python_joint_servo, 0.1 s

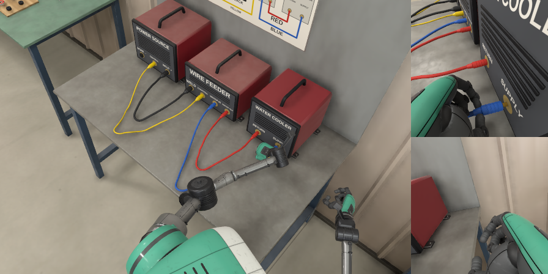R joints 65 23 -50 74 46 -33 66, 729 -8 104, 26 77 -58, 97 -21 15, 14, tips 17 27 106, 17 67 108, 6 44 74, -10 40 66, -22 40 59. L joints 81 20 -61 47 21 -85 129, 752 293 44, 51 -6 -86, 9 -99 12, 1, tips 17 -36 106, 20 -58 108, 6 -45 63, -11 -43 56, -22 -42 51. Torso joints 198. Base. Camera -146 -171 1398, 44 42 -79, 71 -71 2
right.servo_j([1.132, 0.404, -0.871, 1.291, 0.799, -0.576, 1.150])
right.gripper.move(0.014)
right.move_thumb(0.017, 0.027, 0.106)
right.move_index(0.017, 0.067, 0.108)
right.move_middle(0.006, 0.044, 0.074)
right.move_ring(-0.010, 0.040, 0.066)
right.move_little(-0.022, 0.040, 0.059)
left.servo_j([1.417, 0.343, -1.058, 0.816, 0.374, -1.484, 2.252])
left.gripper.move(0.001)
left.move_thumb(0.017, -0.036, 0.106)
left.move_index(0.020, -0.058, 0.108)
left.move_middle(0.006, -0.045, 0.063)
left.move_ring(-0.011, -0.043, 0.056)
left.move_little(-0.022, -0.042, 0.051)
torso.move(0.198)
base.move(0.000, 0.000, 0.000)

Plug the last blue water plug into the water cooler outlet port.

right.servo_j([1.132, 0.403, -0.872, 1.286, 0.803, -0.574, 1.146])
right.move_thumb(0.017, 0.026, 0.107)
right.move_index(0.018, 0.067, 0.108)
right.move_little(-0.021, 0.040, 0.058)
left.servo_j([1.442, 0.298, -1.059, 0.726, 0.369, -1.444, 2.234])
left.gripper.move(0.000)
left.move_thumb(0.019, -0.047, 0.100)
left.move_index(0.021, -0.047, 0.102)
left.move_ring(-0.011, -0.044, 0.056)
